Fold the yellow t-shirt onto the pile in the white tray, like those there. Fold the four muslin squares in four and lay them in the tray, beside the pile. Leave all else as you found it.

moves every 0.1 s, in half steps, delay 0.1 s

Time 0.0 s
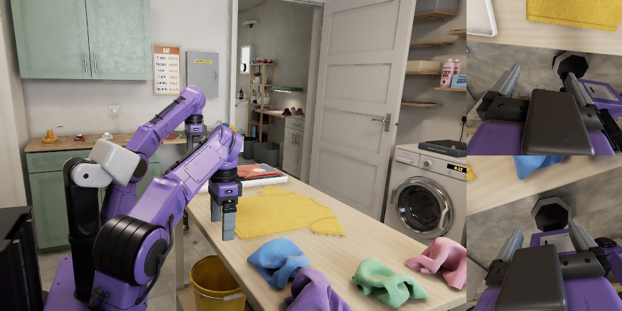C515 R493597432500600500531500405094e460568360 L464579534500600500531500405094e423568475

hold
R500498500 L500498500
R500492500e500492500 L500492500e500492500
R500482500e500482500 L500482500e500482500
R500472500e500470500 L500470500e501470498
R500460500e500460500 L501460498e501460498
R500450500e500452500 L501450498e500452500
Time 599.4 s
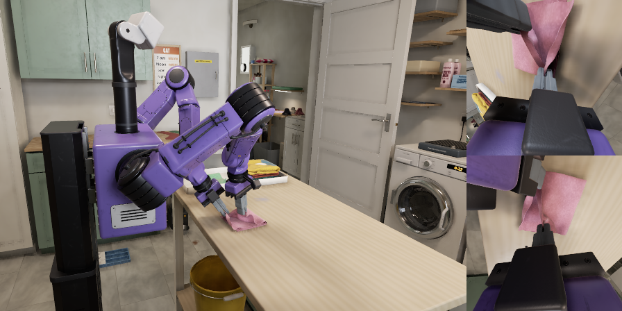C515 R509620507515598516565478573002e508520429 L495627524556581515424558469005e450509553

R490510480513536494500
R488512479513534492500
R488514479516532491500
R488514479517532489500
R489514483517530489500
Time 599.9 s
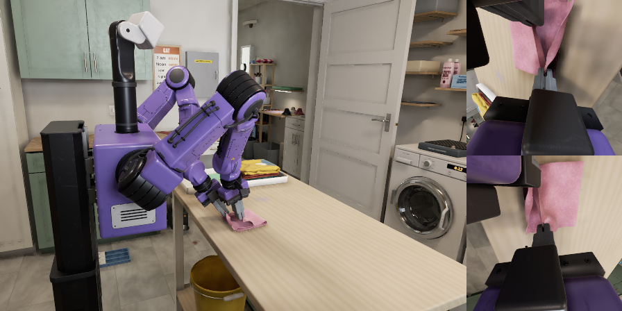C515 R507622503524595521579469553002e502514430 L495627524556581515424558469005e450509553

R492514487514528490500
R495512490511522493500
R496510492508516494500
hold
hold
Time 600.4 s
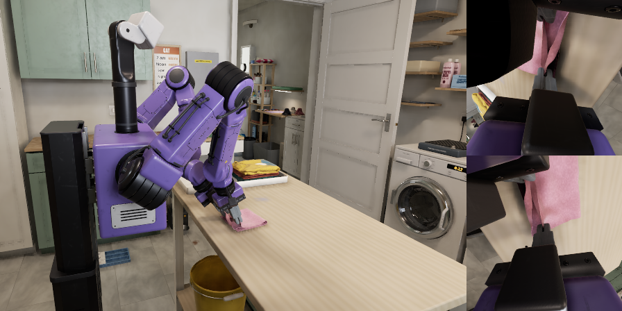C515 R506625501533591524584460536002e496509436 L495627524556581515424558469005e450509553

hold
hold
hold
R497504497502502494500
R493510496502500488500
R492514493503500484500
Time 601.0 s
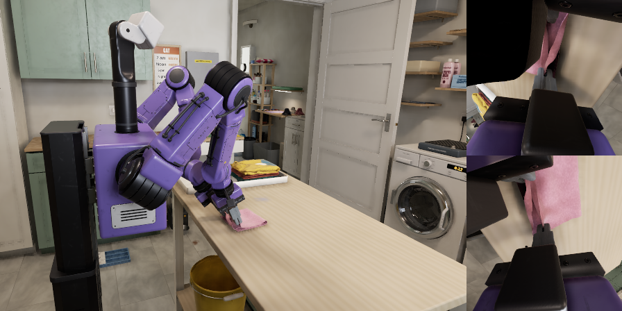C515 R505625501536590524584457535002e494508438 L495627523556582515424558469005e450509553

R491512495504500482500
R491508495
hold
hold
hold
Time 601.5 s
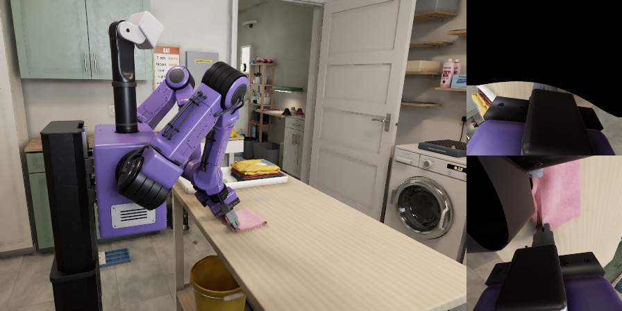C515 R504627500543587526580450534002e493509442 L495627524556582515424558469005e450509553

R500500500
hold
R500500500500498500514 L499500502499498502503
R500498500499496502506 L499498502496496507500
R500498500496494505514 L499496502493492514510
R500496500495490509500 L498494499488488523500
R498496499491490514521 L498494499483488530507
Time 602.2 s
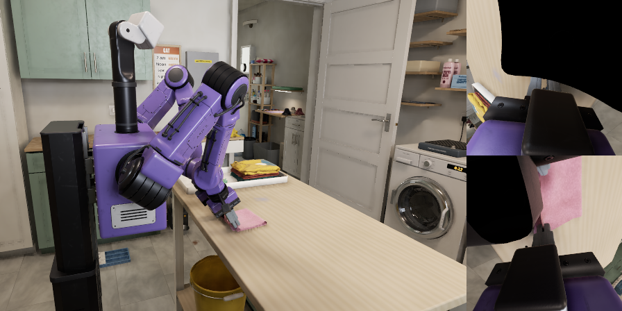C515 R504627500541588526580452536002e493509441 L494627524552584515423553466015e449508553

R499496497488492523500 L499494497482492534500
R498496499485496531506 L499494497479496535507
R500496500484500535500 L499494496479498535500
R497498501483500537500 L499498497479500535500
R498504499483500538500 L499502497481500538500
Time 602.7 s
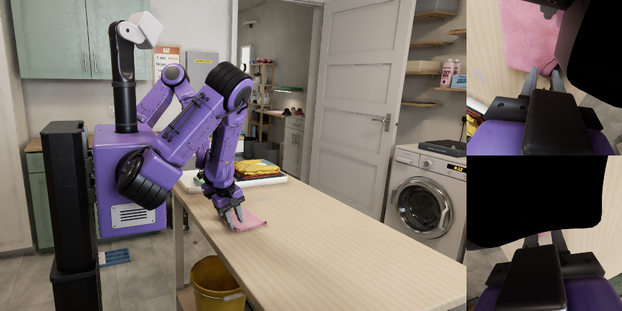C515 R503626500522596518586472543029e498510435 L494626524528596504414527456029e444508561

R496508499481500538500 L497508497481502538500
R496510499481500538500 L497510497481502538500
R487510494485498531500 L487510495483500530500
R475508487491498520500 L474508489489500520500
R463504479 L462504483
